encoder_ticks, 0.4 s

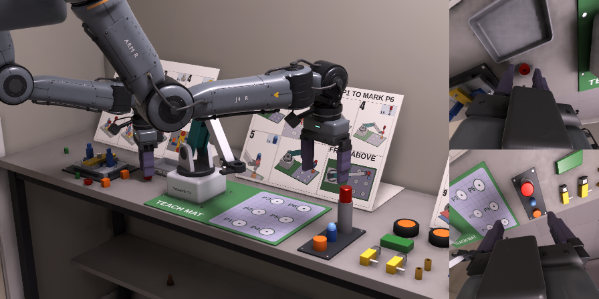R joints 21 6 16 74 -5 -96 -12, 538 -385 163, 0 0 -100, 0 -100 0, 94. L joints 4 -2 -7 76 9 -80 -22, 442 195 32, 0 0 -100, -36 -93 0, 41. Torso joints 607. Base. Camera -559 -1399 732, 59 74 -33, 77 -63 -3
2287,2112,2227,2891,1992,958,1915,94,2093,2025,1964,2910,2148,1139,1792,41,607,0,0,2048

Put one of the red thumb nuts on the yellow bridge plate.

2287,2112,2227,2891,1992,958,1915,94,2102,2018,1971,2868,2153,1171,1803,41,607,0,0,2048
